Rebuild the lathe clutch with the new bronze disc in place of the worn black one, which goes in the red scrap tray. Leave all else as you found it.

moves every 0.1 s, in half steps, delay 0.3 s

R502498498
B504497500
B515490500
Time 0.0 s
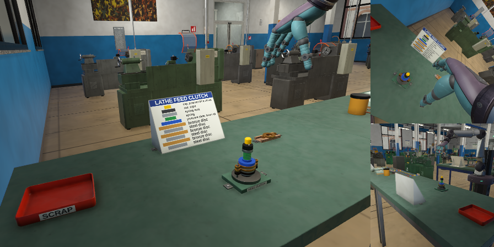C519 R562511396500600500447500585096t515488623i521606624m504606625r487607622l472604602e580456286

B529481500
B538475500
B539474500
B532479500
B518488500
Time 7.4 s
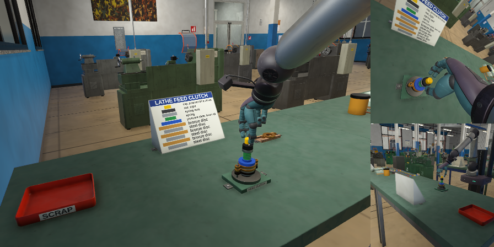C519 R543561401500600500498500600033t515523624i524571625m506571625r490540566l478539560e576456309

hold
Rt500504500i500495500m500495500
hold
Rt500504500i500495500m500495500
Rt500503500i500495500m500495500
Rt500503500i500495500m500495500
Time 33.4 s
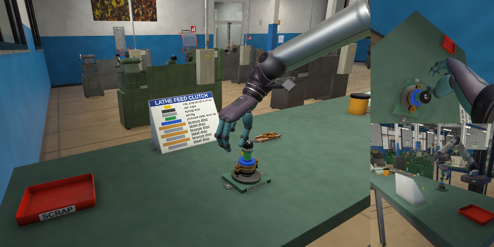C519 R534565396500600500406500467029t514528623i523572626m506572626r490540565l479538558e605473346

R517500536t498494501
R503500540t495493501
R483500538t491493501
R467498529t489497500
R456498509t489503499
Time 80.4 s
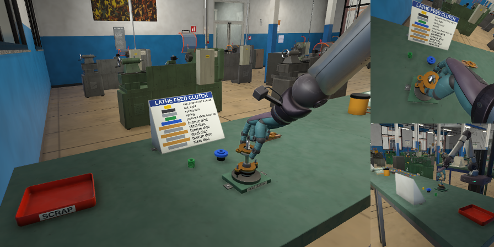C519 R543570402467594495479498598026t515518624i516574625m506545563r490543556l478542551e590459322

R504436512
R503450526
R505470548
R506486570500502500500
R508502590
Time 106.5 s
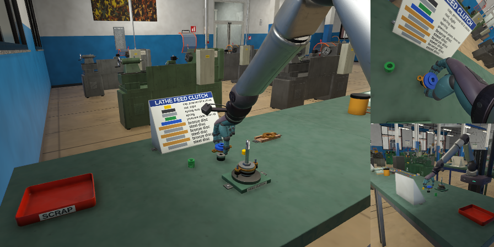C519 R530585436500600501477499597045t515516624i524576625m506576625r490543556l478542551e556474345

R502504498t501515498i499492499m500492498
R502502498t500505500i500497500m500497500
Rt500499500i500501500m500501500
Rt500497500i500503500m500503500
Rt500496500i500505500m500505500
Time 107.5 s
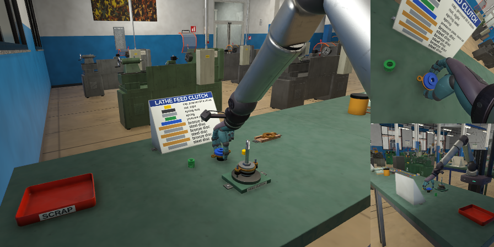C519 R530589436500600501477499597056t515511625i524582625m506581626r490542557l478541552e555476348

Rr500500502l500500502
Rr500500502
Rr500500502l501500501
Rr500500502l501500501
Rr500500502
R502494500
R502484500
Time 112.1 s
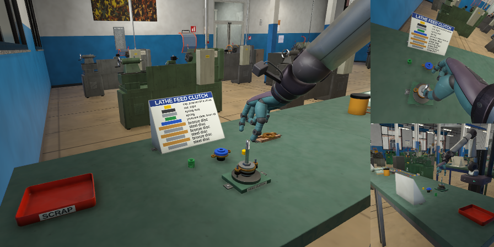C519 R543560402468595496479497598037t515511625i515583625m506544575r490541566l479540559e584456311

R502554498e537520555
R502552498
R500552496
R500546498
R500538500
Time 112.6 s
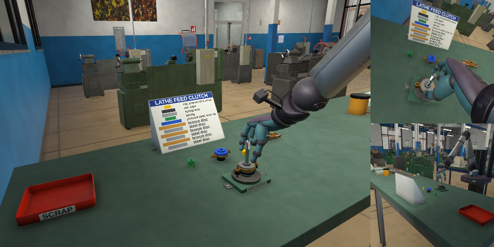C519 R543574402467594496479497598037t515511625i515583625m506544575r490541566l479540559e592460324

R502524502
R504514500
hold
hold
hold
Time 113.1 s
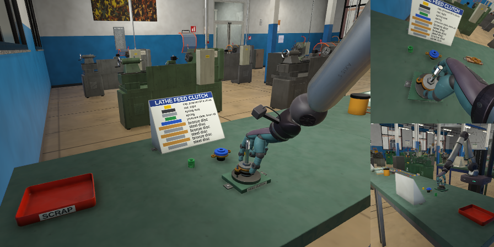C519 R543583402467594496479497598037t515511625i515583625m506544575r490541566l479540559e587462332

Rt500501500i500499500
Rt500505500i500495500
hold
Rt500504500i500495500
Rt500499500i500495500
Rt500501500i500498500
Rt501509499i501492499m500500498r500500498l500500499
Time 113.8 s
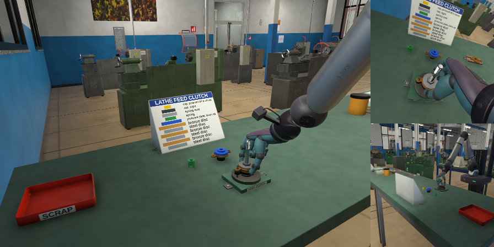C519 R543583402467594496479497598032t515514625i515579625m506544575r490541566l479540559e587463332

Rt501517497i501486497m500500497r500500497l500500497
Rt501520496i502482496m500500497r500500497
Rm500500497r500500497l501500498
Rt501521496i502480496m500500497r500500497l501501498
Rm500500497r500500497l501501498
Rm500500497r500500497l500500498
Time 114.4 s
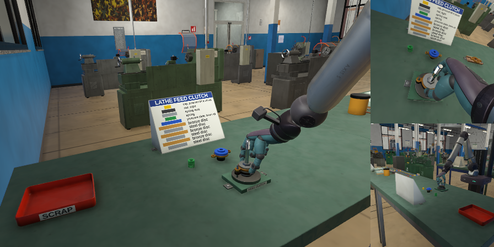C519 R543583402467594496479497598029t515516624i515576625m506544571r490540563l479540556e587463332

Rm500500497r500500497l500500498
hold
Rm500500497r500501498l500501498
hold
hold
R500490498i503480496m500501498r499501499l500501499
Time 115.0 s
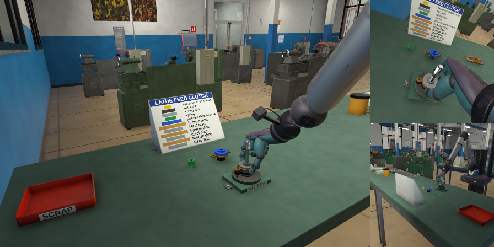C519 R543583402467594496479497598029t515516624i514576625m506544566r490540558l479540553e587463332

R500482498
R500474498
R500470498r500501499
R502468498
R502462498
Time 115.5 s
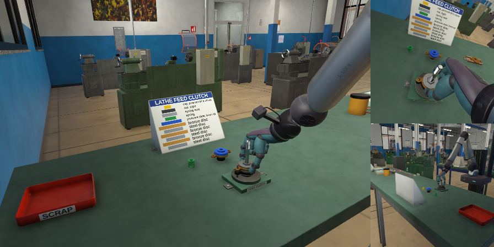C519 R543582402467594496479497598029t515516624i515576625m506545563r490542557l478542551e587462332

R502454498
R502448500
R502442500
R502436498
R500428496498500500500
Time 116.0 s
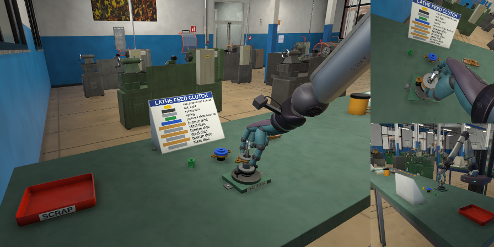C519 R543575401467594496479497598029t515516624i515576625m506545563r490543556l478542551e592461326

R502422496
R502426500
R502438508
R499454524
R497472544
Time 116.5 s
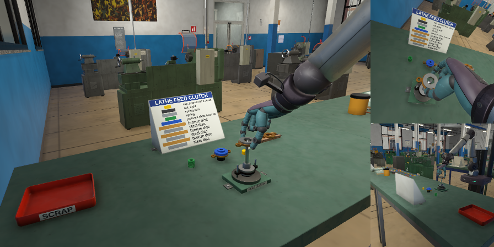C519 R543562402467594496479497598029t515516624i515576625m506545563r490543556l478542551e585457313

R493484564
R490492582500502500500
R488496596
R488500602
R490506600
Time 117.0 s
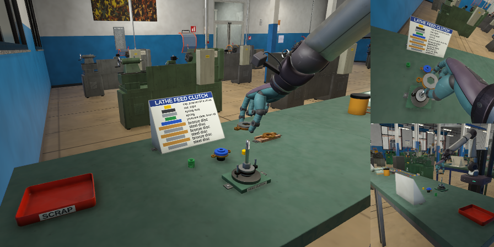C519 R543553408468594495479498598029t515516624i515576625m506545563r490543556l478542551e584457312

R490516592502502500500t503520496r500501500
R490530578
R493548560
R497556542500502500500
R497556524
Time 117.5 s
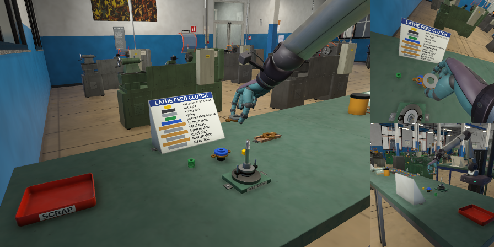C519 R540554428468595495480498598029t515516624i515576625m506545563r490543556l478542551e582461330

R500546512
R500530502502502500500
hold
hold
R500500498
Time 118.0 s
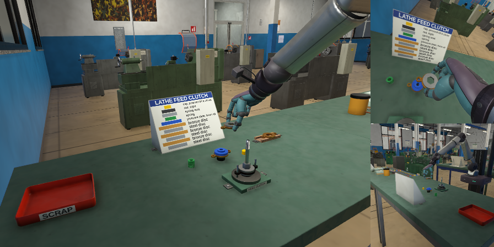C519 R538565437468595496481498598029t516516624i515576625m506545563r490543556l478542551e582467342

hold
hold
hold
R494508498
R484518496
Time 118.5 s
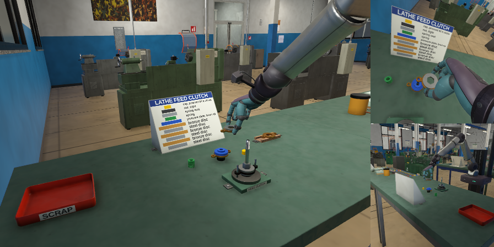C519 R538567437468595497482497598029t516516624i515576625m506545563r490543556l478542551e583468343

R470536495
R460550495
R462558495
R470560495
R482552496
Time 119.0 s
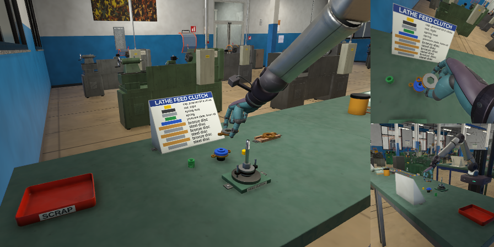C519 R535571437468595496482497598029t516516624i515576625m506545563r490543556l478542551e582469345

R490542496
R498528498t500520497
R500518498
R502512498
R500506498t501516497i501485497
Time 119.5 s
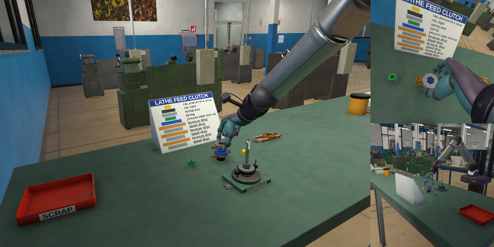C519 R530582436468595496482497598029t516516624i515576625m506545563r490543556l478542551e582474352

R500502498t501505499i500495499
Rt500499500i500501500
Rt501497500i501503500
Rt501495500i501505500
Rt500495500i500506500m500499505r500498503l500498503
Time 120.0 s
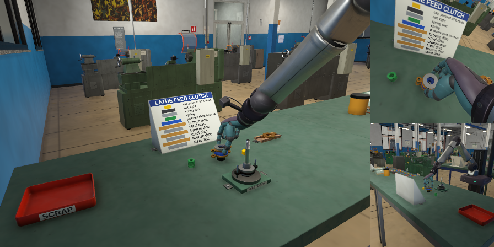C519 R530584436468595497482497598031t515515624i515577625m506545563r490543556l478542551e583476354

Rt500497500i500504500m500499506r500499503l500499503
Rt500499500m500500506r500498506l501498506
Rt500501500m500500506r500499504l500499504
Rm500500505l500500503
Rm500500504r500500502l500500502
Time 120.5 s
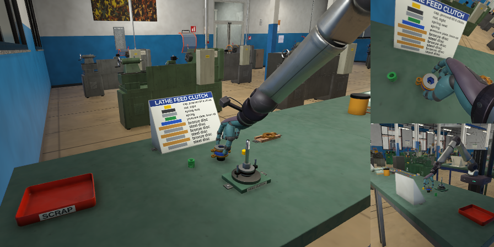C519 R530584436468595497482497598039t515510624i515583625m506544568r490542559l478541554e583476354

Rm500500502r500500502
Rr500500502
Rr500500502l501500501
hold
R500490498
R500476498l500499501
R500462498
R502452498
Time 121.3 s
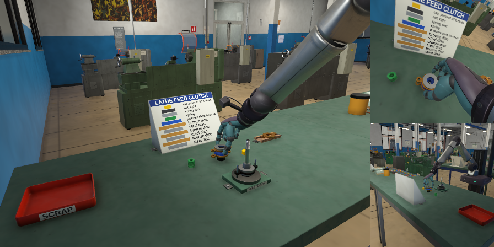C519 R530584436468595497482497598038t515511624i515583625m506544574r490541565l479540559e583476354

R502460498
R502472498
hold
hold
hold
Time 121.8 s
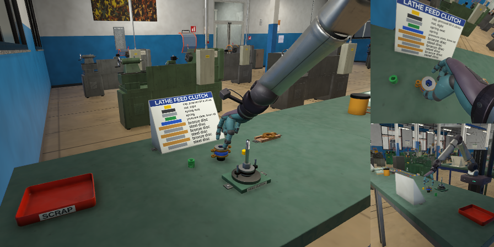C519 R530578436468595497482497598038t515511624i515583625m506544574r490541566l479539560e581473350

hold
Rt500499500i500501500
Rt500495501i499506501
Rt500487501i499514501
Rt500481499i500518499
Rt500484497i501514497
Rt500491498
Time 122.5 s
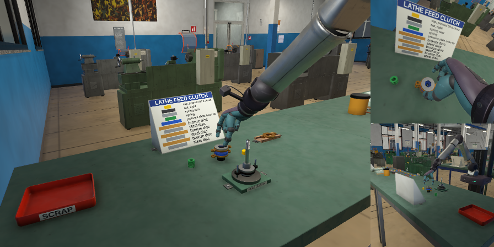C519 R530576436468595497482497598044t515507625i515588626m506544574r490541566l479539560e580472349

Rt500496499i500503499
hold
hold
hold
R500482498500496500500t500511501i500489501
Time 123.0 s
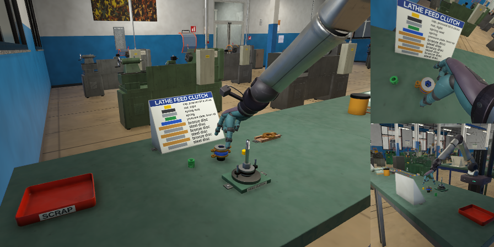C519 R530576436468595497482497598071t515488623i515604624m506544574r490541566l479539560e580472349

R500464498500490500500
R504432494500482500500t500512500i500487499
R508410484500472500500t500510496i500487488
R515402462498464500500t500512490i501486483
R521408440498456498500t501512486i500493489
R532432415498452498500t500505497i500499502m500500499l500500499
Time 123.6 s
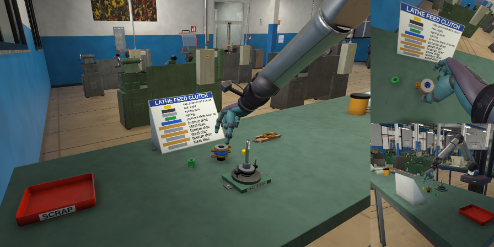C519 R530572436468595495477497597053t515500624i515592625m506544574r490541566l479539560e581470347

R538454395498450498500t500501496i500499498m500500501
R543476383498450498500t500501497i500499498m500499500
R541490381498452498500t500506495i500496497m500500498r500500499l501501499
R536504393498458500500t500502495i500500497m500500499r500499500l501500500
R530518413498466500500t499500500i500499499
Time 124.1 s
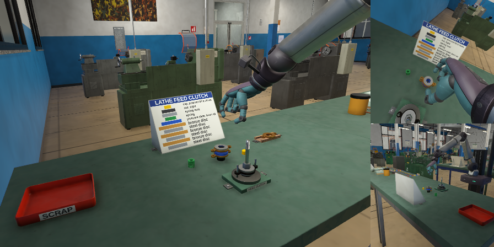C519 R535555423472595485450499586033t516513614i516579613m506544574r490541566l478539559e589464335

R521542440498478500500t500498498i500502498m500500502r500500501l500500501
R513566464m500500501
R506588482500494500500
R502600492
R500604496
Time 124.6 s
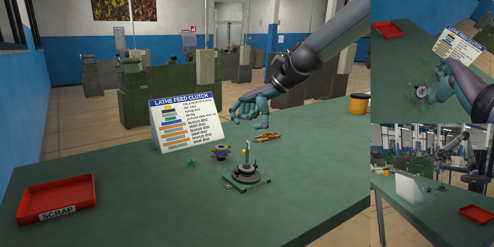C519 R542556403478595478428500569029t515516609i516577608m506543574r490540566l479539559e593461326

R500602498
R502584498
R502564498
R500542498
R500528498
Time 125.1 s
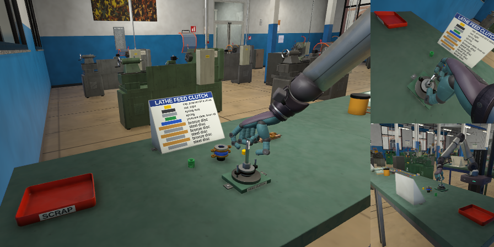C519 R543576401479595477426500567030t516515607i516578607m506543574r490540566l479539560e599467338

R500518498
hold
hold
hold
hold
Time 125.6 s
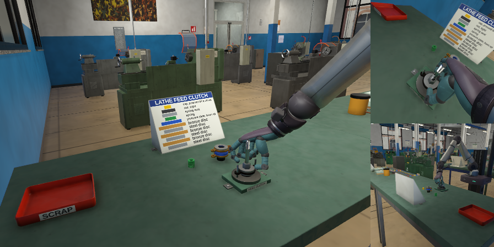C519 R543586401479595477426500568030t516515607i516578607m506543574r490540566l479539560e602472345

Rt501505499i501495500
hold
Rt500505500i500495501
Rt500504500i500496501
Rt500498500i501495500
Ri501495500
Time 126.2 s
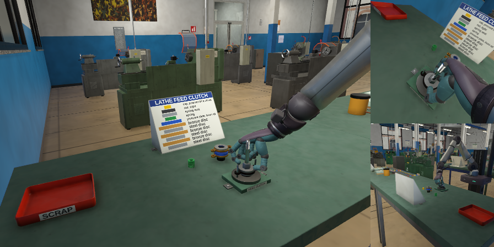C519 R543587401479595477426500568024t517519606i517574607m506543574r490540566l479539560e603472345

Ri501495500
Ri500495500
Ri500495500
Ri500495500
Ri500497500
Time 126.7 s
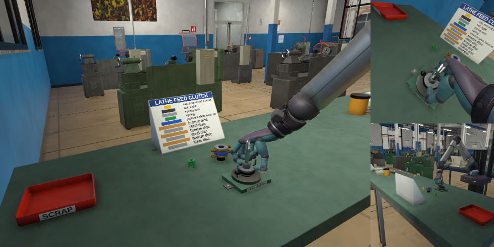C519 R543587401479595477426500568022t517518606i518566608m506543574r490540566l479539560e603472345

R502500498t500503499i501498498r500500499l500500499
Rt500507499i501495497m500500497r500500497l500500497
Rt500509498i501492496l501500497
Rt500507498i501492496m500500497r500500497
Rm500500497r500500497l501501497
Rm500500497r500500497
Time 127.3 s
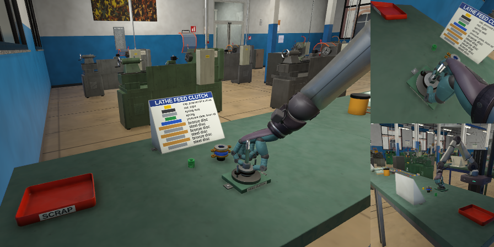C519 R543587401479595477426500567018t517520607i518564608m506543572r490540564l479539558e603472345

Rm500500497r500500497l500500498
Rm500500497r500500497l500500498
Rm500500497l500500498
Rm500500497r499501498l500501498
Rm500500497
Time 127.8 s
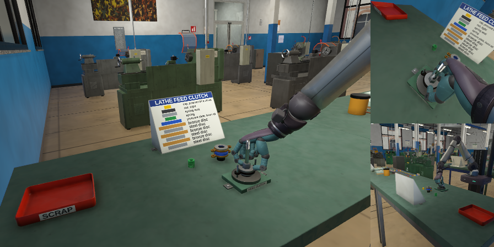C519 R543586401479595477426500567018t517522608i517565608m506543568r491540560l479540554e602472345

Rm500501498r500501498l500501499
Rr500501499l500501499
Rm500501499r500501499
Rr500502499
hold
hold
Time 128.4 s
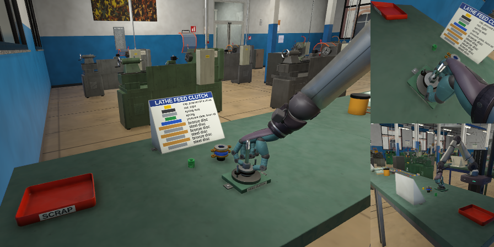C519 R543586401479595477426500567018t517522608i517565608m506545562r490543556l478542551e602472345

hold
hold
hold
hold
hold
hold
Rt499505497
hold
hold
hold
Ri502491496
hold
hold
Rt499505496i501490495
hold
Ri501491496
hold
hold
hold
hold
hold
hold
hold
hold
hold
hold
hold
hold
hold
Rt499505496
hold
hold
hold
hold
hold
hold
hold
hold
hold
hold
hold
hold
hold
hold
hold
hold
Rt498505496
hold
hold
hold
hold
hold
hold
Ri502491497
hold
hold
hold
Ri501491496
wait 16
Rt499504498i501494498
R498498500t499501499i500498499
Rt500499500i500501500
Rt500496500i500504500
Rt499495500i499507500m500500501
Rt498491503i498512499m500499505r500499502l500499501
R502500498t499497500m500498507r500498506l500498505
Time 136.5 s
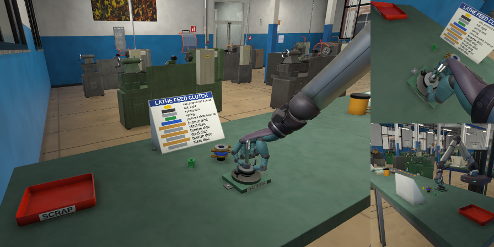C519 R543586401479595477426500568019t516521607i518565608m506545562r490543556l478542551e602472345

R502502498t500501498m500499507r500499504l500499504
Rt501503498m500500506r500497504l500499503
R500502498r500498504l501498503
Rm500500503l501499503
Rt501505499i501495500r500501504l501500503
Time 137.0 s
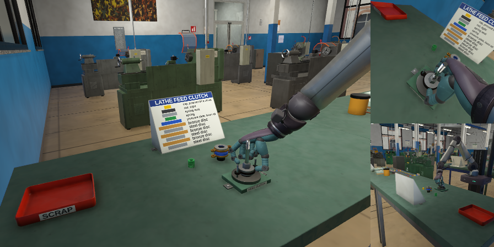C519 R543587401479595477426500568031t515515608i516578608m506543569r490541560l478540555e603472345

Ri500495500
Rt500505500i500495500
Rt500499500i500499500
Rt500503499i501496498m500500499r500500499
Rt500506498i501493497m500500497r500500497l500500498
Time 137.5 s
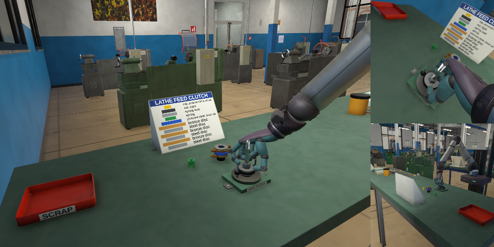C519 R543587401479595477426500568025t517519606i517575608m506543574r490540566l479539559e603472345

Rt500509498i501491497
Rm500500497r500500497l501500497
Rm500500497r500500497
Rm500500497l501501497
Rm500500497r499500497
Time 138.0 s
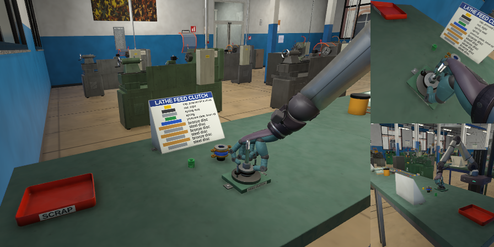C519 R543587401479595477426500568025t516519607i516575607m506543572r491540564l479539558e603472345

hold
Rm500500497r500500497l500500498
hold
Rm500500497r500501498l500501498
hold
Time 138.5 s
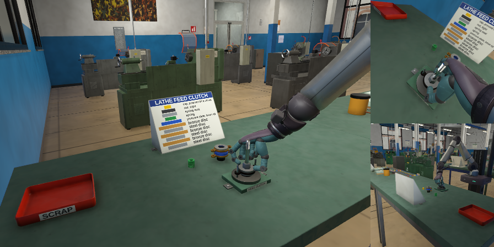C519 R543587401479595477426500568025t516519607i516575608m506543567r490540560l479540554e603472345

hold
R502492498m500502499r500501499l500501499
R502484498
R502476498
R500474498r499501499
R500472498
